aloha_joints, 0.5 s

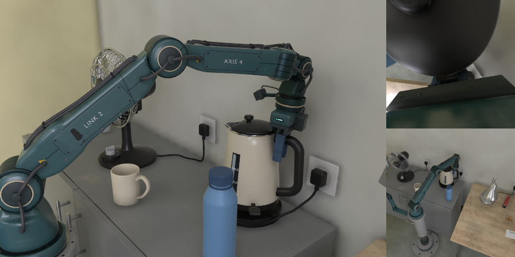R joints 20 47 56 -21 81 70, 556 -171 179, -5 8 -100, 94 34 -2, 24. Camera -115 -686 536, 58 74 -33, 79 -61 0
[0.357, 0.826, 0.969, -0.368, 1.411, 1.225, 0.22]

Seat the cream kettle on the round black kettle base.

[0.370, 0.829, 1.015, -0.409, 1.369, 1.253, 0.00]
